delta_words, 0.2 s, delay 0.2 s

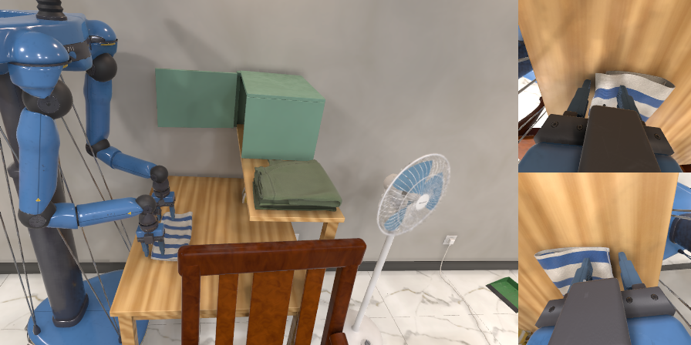R -316 917 969, 10 99 1, -99 10 -11, 50. L -329 917 1199, 10 99 1, 99 -10 5, 50. Base. Camera 932, 5 47 88, 99 -10 0

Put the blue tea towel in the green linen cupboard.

R right 5 away 1 tipaway 0 close 21 L right 4 tipaway 0 close 22 B500500500
